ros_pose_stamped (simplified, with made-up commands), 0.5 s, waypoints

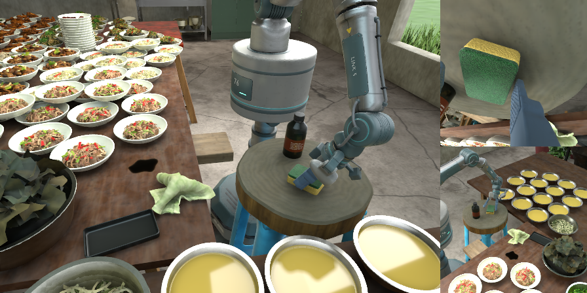R 294 501 800, 16 -44 -88, 94 34 0, 90. Camera 801 882 1325, -44 -70 -57, -85 52 1
pose: {position: {x: 0.2944, y: 0.5007, z: 0.8000}, orientation: {x: 0.559, y: 0.793, z: -0.139, w: 0.196}}
gripper: {position: 0.0900}

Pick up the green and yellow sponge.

pose: {position: {x: 0.2942, y: 0.5004, z: 0.8003}, orientation: {x: 0.559, y: 0.793, z: -0.140, w: 0.196}}
gripper: {position: 0.0455}
